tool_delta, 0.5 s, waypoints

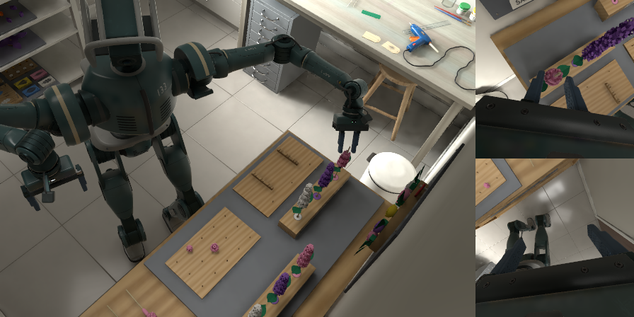R -374 984 553, 0 100 0, -86 0 -52, 110. L 470 1151 873, 3 84 -54, -100 0 -6, 36. Base. Camera 1369, 7 82 58, 100 -8 0

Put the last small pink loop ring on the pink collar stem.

R500500500 L489548457500500500500 B500500500
